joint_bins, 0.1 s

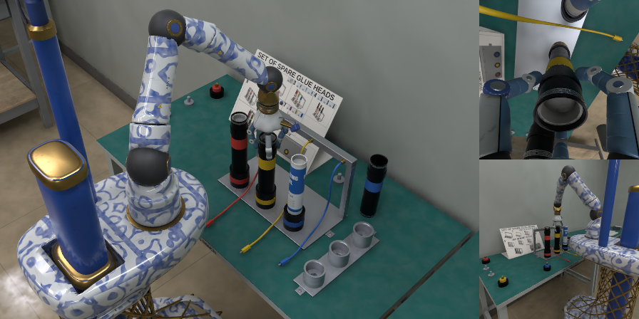R joints -42 37 -55 115 40 49 158, 470 -11 972, 0 0 -100, -97 23 0, 56, tips 0 -35 146, 35 14 146, -27 21 146. Torso joints 594. Base. Camera -464 -932 2132, 49 55 -68, 74 -67 0

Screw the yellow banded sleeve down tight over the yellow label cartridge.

127 127 126 127 126 130 129 104 128 126 128 129 129 128 126 129 128 128 128 128 128
